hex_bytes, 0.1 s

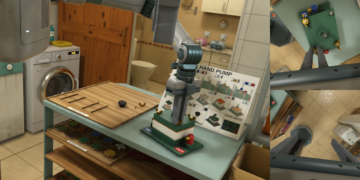R 43 33 395, 0 100 0, -5 0 -100, 128. L 211 411 903, 0 100 0, 86 0 51, 16. Camera 530, 4 32 95, 99 -11 0

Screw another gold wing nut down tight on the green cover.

8008028008008008010007F07FC8007FF7FF7C3A6F
